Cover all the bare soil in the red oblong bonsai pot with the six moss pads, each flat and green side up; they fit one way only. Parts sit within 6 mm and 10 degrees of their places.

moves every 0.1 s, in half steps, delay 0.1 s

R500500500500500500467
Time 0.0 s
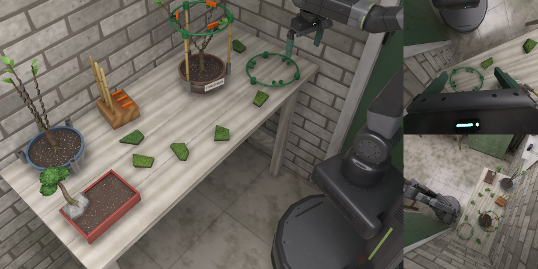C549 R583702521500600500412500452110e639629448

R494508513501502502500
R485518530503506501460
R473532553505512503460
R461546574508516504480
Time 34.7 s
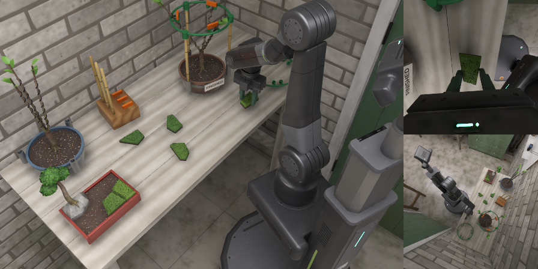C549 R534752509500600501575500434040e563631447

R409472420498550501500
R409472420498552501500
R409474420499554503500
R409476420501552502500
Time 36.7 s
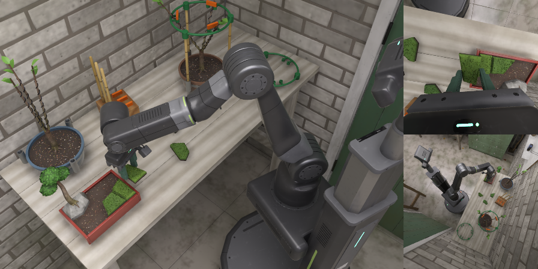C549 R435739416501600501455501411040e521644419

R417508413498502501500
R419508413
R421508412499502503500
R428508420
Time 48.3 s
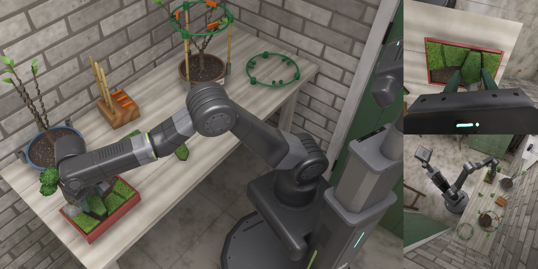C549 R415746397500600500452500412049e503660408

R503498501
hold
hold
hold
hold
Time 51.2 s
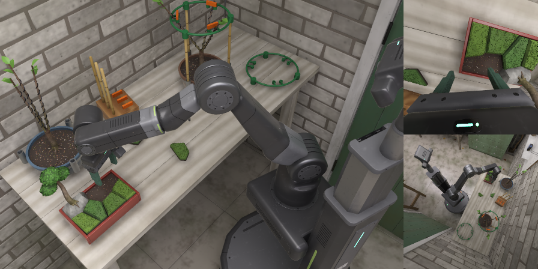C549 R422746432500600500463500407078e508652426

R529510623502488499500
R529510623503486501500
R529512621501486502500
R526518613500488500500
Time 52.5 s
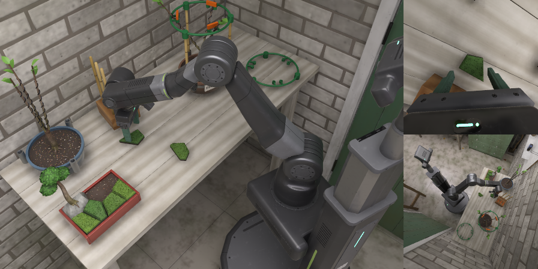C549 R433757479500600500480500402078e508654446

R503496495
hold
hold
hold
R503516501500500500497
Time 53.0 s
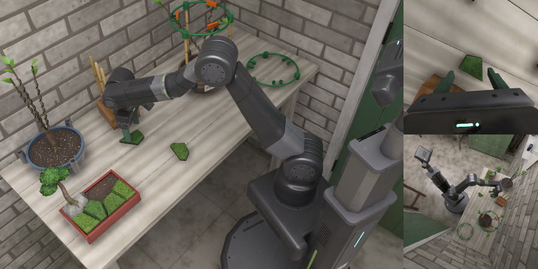C549 R433757478500600500480500402078e508654446

R503530501
R502528499500498500500
R504518499
R504510499500500500497
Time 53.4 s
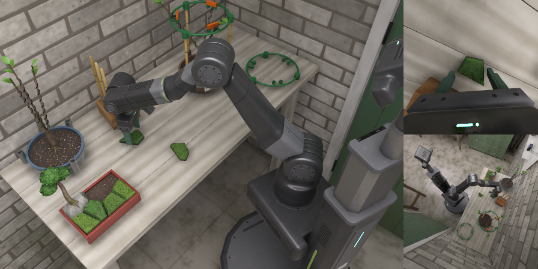C549 R433763478500600500481500402075e506656446

hold
hold
R502496499501500502497
hold
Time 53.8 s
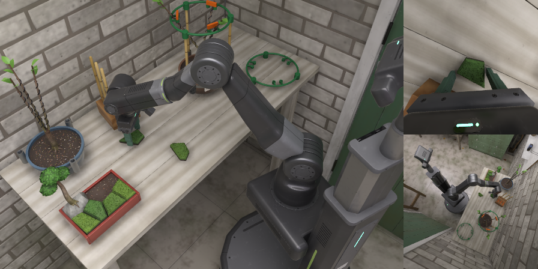C549 R433763478500600500481500402069e505656446

R502498499500500500497
hold
R502498499500500500497
hold
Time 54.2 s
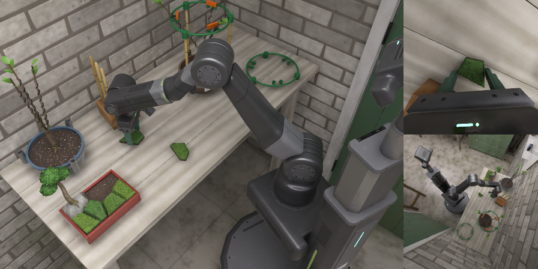C549 R433763478500600500481500402063e505656446

R502498499500500500497
hold
hold
R502498499500500500497
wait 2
R501476491
R497456478501498502500
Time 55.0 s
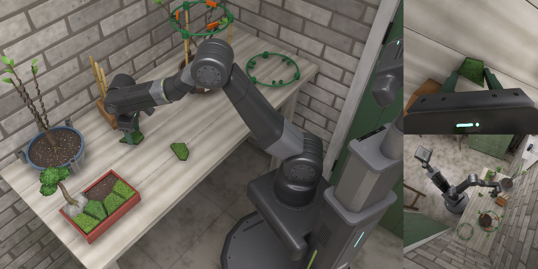C549 R433761478501600500481500402061e506655446

R489452447501496502500
R481456416500494500500
R476460394500492500500
R473464385500492500500
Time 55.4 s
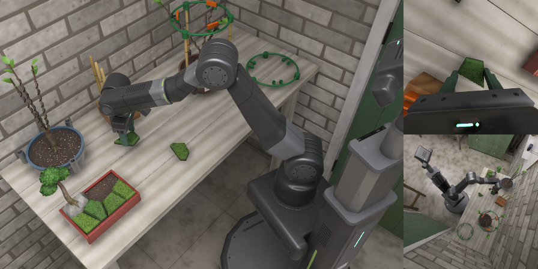C549 R429753464500600500484500401061e509652437

R472466383500492500500
R474468382498492501500
R476474388498492501500
R478482400500492500500
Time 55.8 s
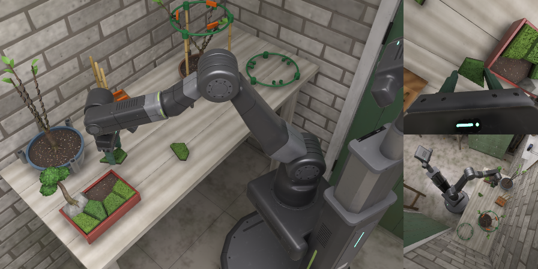C549 R422745435500600500491500400061e508652426

R483498428
R490512457498498501500
R496510482498498501500
R501502496
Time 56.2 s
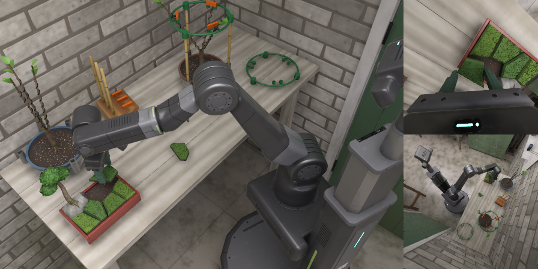C549 R419746424500600500494500400061e506655421

hold
hold
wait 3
R501498504
hold
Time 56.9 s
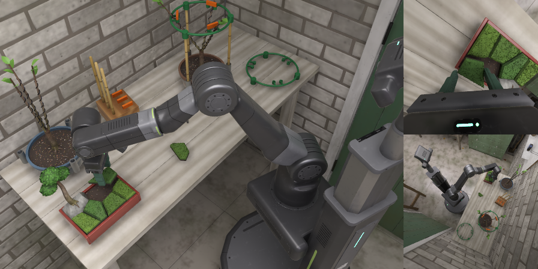C549 R419746424500600500494500400061e506655421

hold
hold
R501516497
R501532497
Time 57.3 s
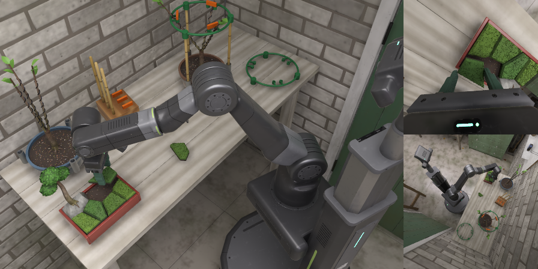C549 R419749424500600500494500400061e506655421

R501530497
R502520499500500500509
R503510501
hold
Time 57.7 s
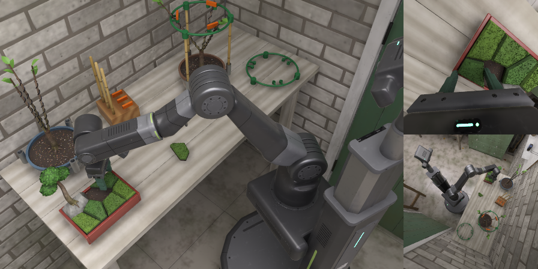C549 R419753424500600500494500400061e504657421

hold
hold
hold
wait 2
R505478503500496500500
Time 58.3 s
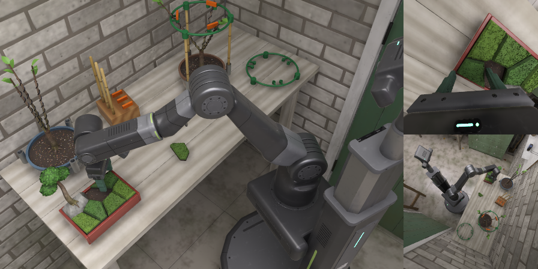C549 R419753424500600500494500400070e504657421

R511462507500488500492
R528466520500470500500
R543482534500452500500
R551492540500444500500
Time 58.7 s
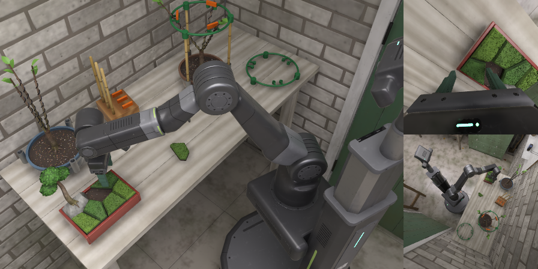C549 R423747427500600500511500401070e510651423

R553498541500440500500
R556500543500438500500
R556502543500438500500
R556504543500438500500
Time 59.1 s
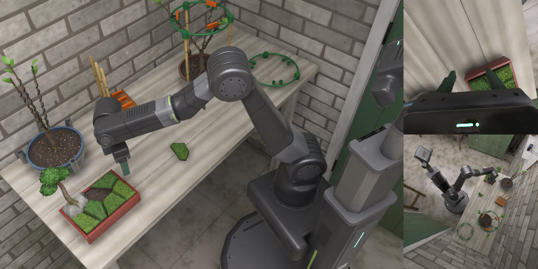C549 R437747438500600500559500420062e518645427

R555504541500438500500
R554502543502438499500
R554502543502438499500
R556504543500438500500
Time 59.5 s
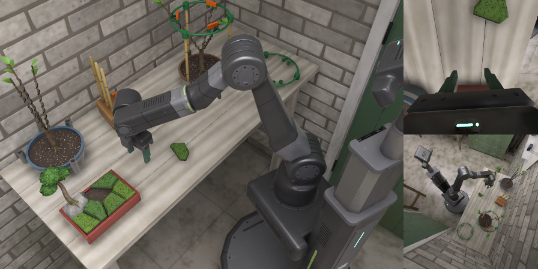C549 R447748446500600500587500451062e526641431

R555504541500438500500
R555504541500438500500
R554504543500438500500
R556506543502438499500
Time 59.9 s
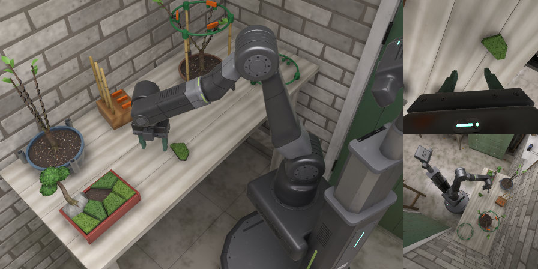C549 R461749456500600500600500502062e533637435

R553508541502440499500
R550514538500442500500
R545520536500448500500
R533526525500464500500
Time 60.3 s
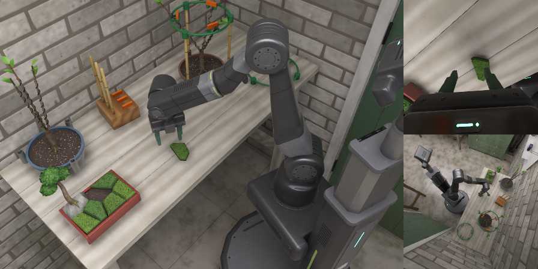C549 R472753465500600500589500545062e538636438

R520526515500480500500
R510516505
R503504501500498500500
R502500499
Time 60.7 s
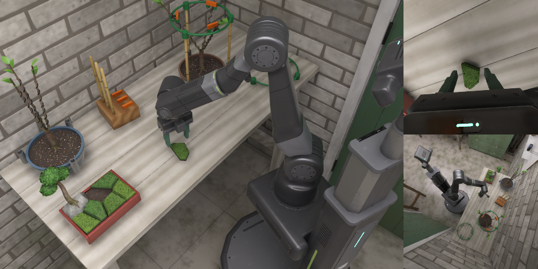C549 R474757467500600500585500553062e537636439

hold
hold
hold
R503512501500500500497
R503526501
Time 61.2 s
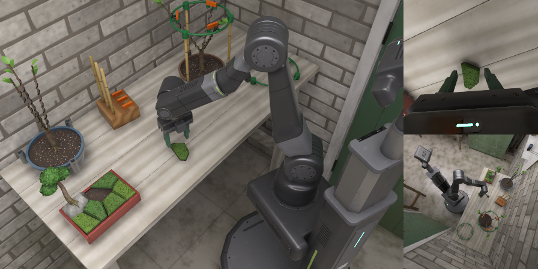C549 R474758467500600500585500553062e536636439

R502526499
R502518499
R502508499500500500497
hold
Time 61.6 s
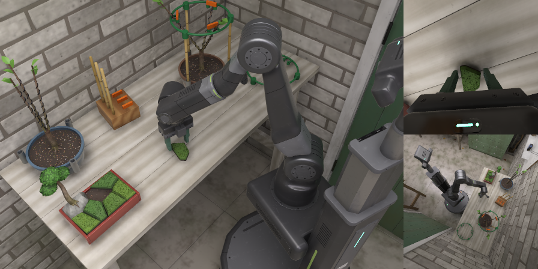C549 R474762467500600500585500553056e533638440

R503498501501500502497
hold
R502498499500500500497
hold
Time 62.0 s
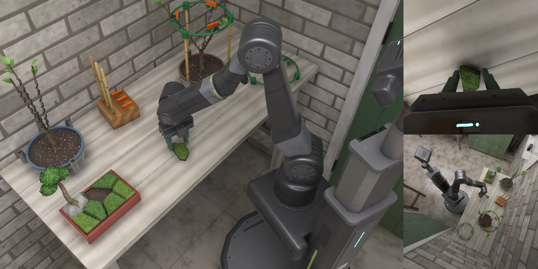C549 R474762467500600500585500553050e533638439

R500500500500500500497
hold
R503500501500500500497
hold
hold
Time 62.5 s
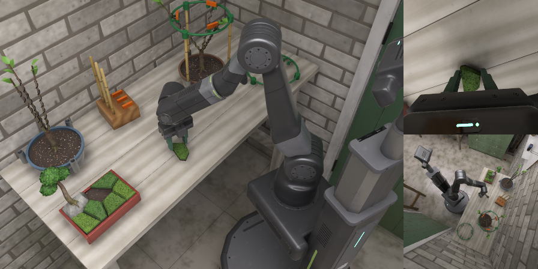C549 R474762467500600500585500553047e533638439

hold
R496480495500506500500
R490460489500514500497
R476456472500530500500
R462460455500548500500
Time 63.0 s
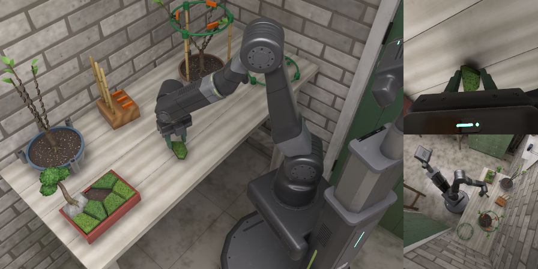C549 R471756464500600500591500542046e536636438

R454464448500558500500
R451470447500560500500
R450474445500560500500
R450474443500562500500
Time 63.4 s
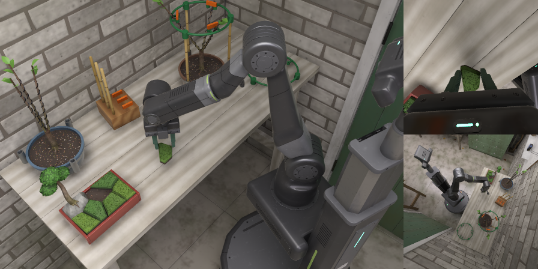C549 R461750453500600500600500504045e533637433

R450478445500562500500
R450480445498562501500
R450482445499562503500
R450484445501562502500
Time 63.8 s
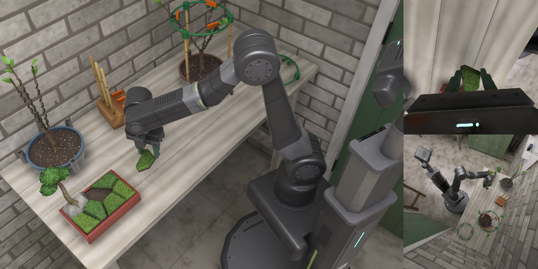C549 R448745439500600500588500452045e528640428

R450486445500562500500
R450488445498562501500
R450490445498562501500
R449494445500562500500
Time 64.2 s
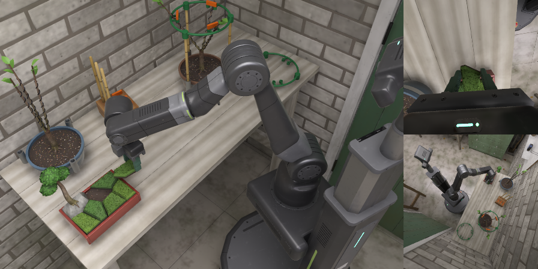C549 R437742426500600500556500417045e521644423

R449500445500560500500
R451502447500560500500
R456504449499558503500
R460508454499550503500
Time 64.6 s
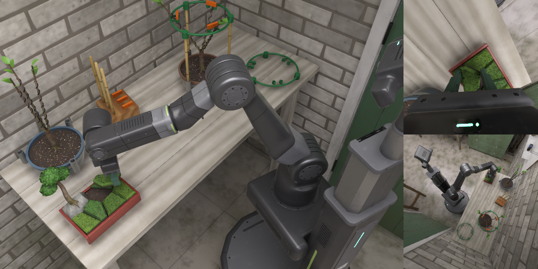C549 R425743414500600500513500401045e512651417

R471512468500536500500
R483516480500524500500
R493510492
hold
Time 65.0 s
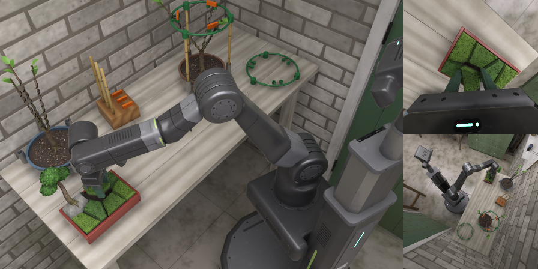C549 R421746409500600500493501400045e507655414

hold
R501510502
R500522500
R502522499
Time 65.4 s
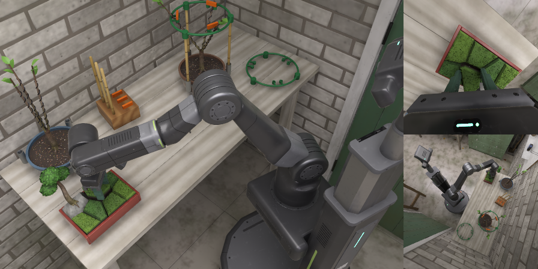C549 R420749409500600500493500400045e506655414

R503514501500500500508
R503506501
hold
hold
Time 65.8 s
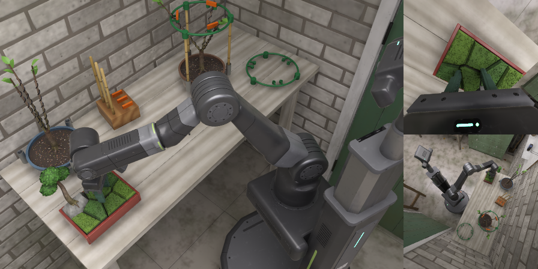C549 R420750409500600500493500400053e506656414

hold
hold
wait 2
R503476501
R504450499
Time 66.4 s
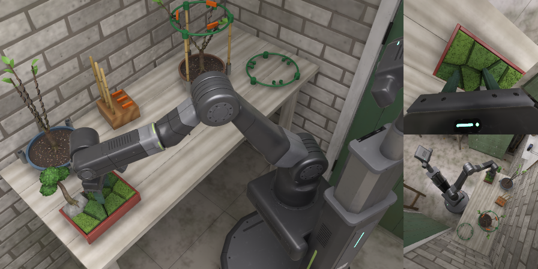C549 R420747409500600500493500400053e506655414

R513424489
R526410477500500500540
R545410462500500500540
R559422449500500500540
